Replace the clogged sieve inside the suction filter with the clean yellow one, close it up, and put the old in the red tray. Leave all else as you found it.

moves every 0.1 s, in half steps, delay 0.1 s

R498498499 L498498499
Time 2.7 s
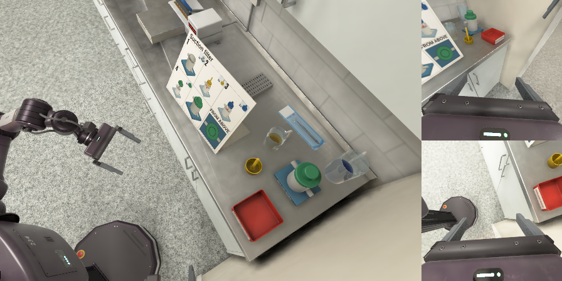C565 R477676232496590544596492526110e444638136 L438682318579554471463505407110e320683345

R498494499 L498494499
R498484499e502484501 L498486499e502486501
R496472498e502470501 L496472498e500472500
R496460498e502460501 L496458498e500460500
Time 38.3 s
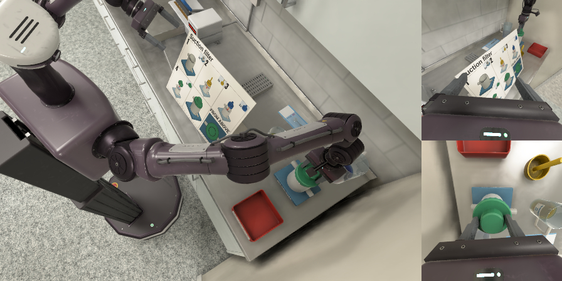C565 R595693309500600500450500587060e520611291 L469649422580554472465505407110e349649448

R496496499500604500500e501506506
R496498499500604500500
R496496501500584500500
R496498499500542500500
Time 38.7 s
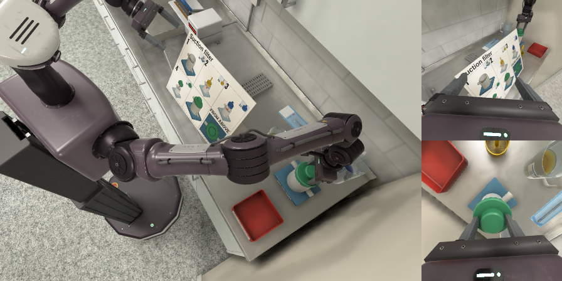C565 R595692309500600500526500596060e520612291 L469649422580554472465505407110e349650448

hold
hold
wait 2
R496498501500500500460
R496498501500500500460
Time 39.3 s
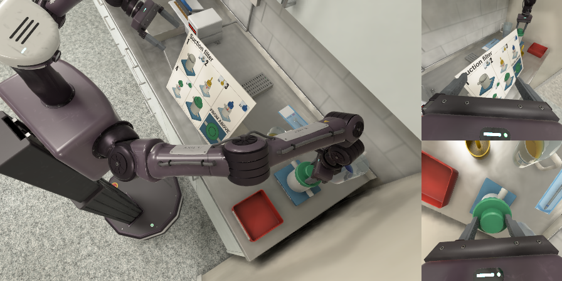C565 R595693309500600500544500590060e521613291 L468649422580554472465505407110e349650448

R496498499500500500460
R496496499500500500460
R496496499500500500490
R496496499500500498490
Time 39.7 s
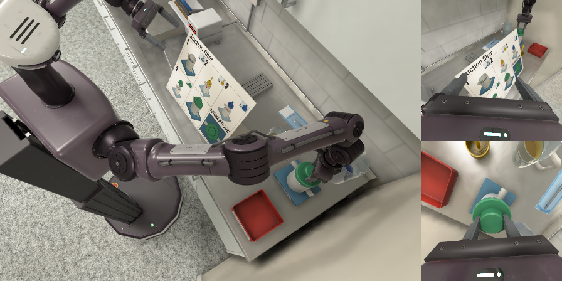C565 R595693309500600500544500590049e521613291 L469649422580554472465504407110e349650448

R496496499500496500490
R496496499500460500500
R496496499500420500500
R496496499500400500500
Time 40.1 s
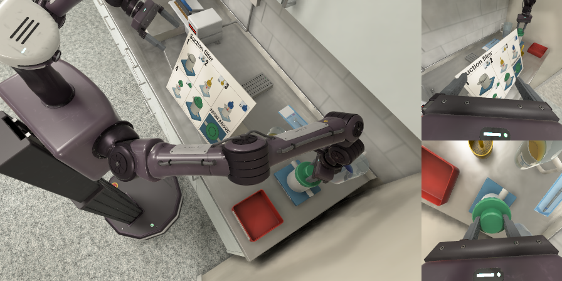C565 R595693309500600500532500595049e520613291 L468649422580554472465505407110e349650448

R496496499500396500500
R496494499500396500500
R496494499500396500500
R496492499500398500500
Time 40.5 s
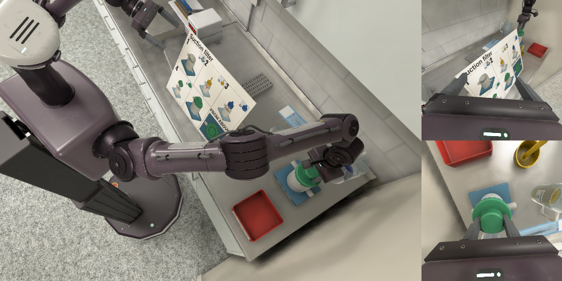C565 R595693309500600500457500590049e519609292 L469649422580554472465504407110e349650448

R496492499500398500500
R496492499500396500500
R496492499500396500500
R496492499500396500500
